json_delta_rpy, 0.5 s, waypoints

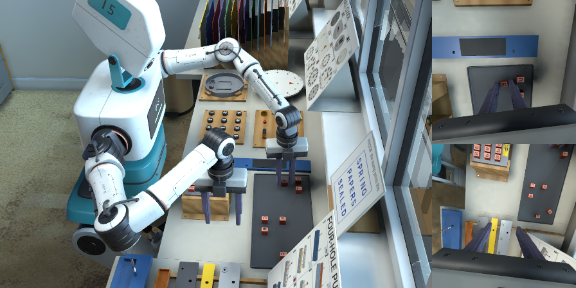R 380 -320 949, 0 0 -100, 100 1 0, 70. L 545 15 789, 0 0 -100, 99 14 0, 28. Base. Camera 518 -1254 1958, -12 77 -62, 99 12 -5

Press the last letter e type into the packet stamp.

{"right": {"position": {"x": -0.1, "y": 0.2, "z": 0.4}}, "left": {"position": {"x": 0.0, "y": 0.1, "z": -1.6}, "grip": 0.00}, "base": {"forward": 0.1, "left": 0.0, "turn_left": 0.0}}
